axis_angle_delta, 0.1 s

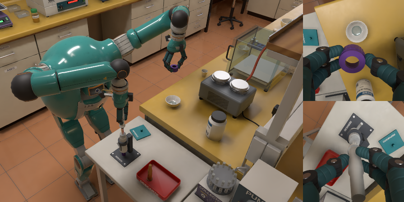R 473 -83 234, 0 0 -100, -68 74 0, 8, tips 0 -13 145, 12 11 147, -12 12 147. L 406 286 296, -1 0 -100, 24 97 0, 28, tips 0 23 145, 12 -22 146, -12 -23 146. Base. Camera 1100 -540 968, -55 54 -64, 68 73 3

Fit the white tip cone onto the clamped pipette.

right position: 0.0 0.1 -0.5; gripper: 0.0; thumb: 0.0 0.9 -0.4; index: 0.0 -0.6 -0.2; middle: 0.0 -0.8 -0.3
left position: 0.0 0.0 0.0; gripper: 1.3; thumb: 0.0 -2.1 -0.8; index: 0.0 1.6 -0.5; middle: 0.0 1.6 -0.6
base: 0.0 0.0 0.0
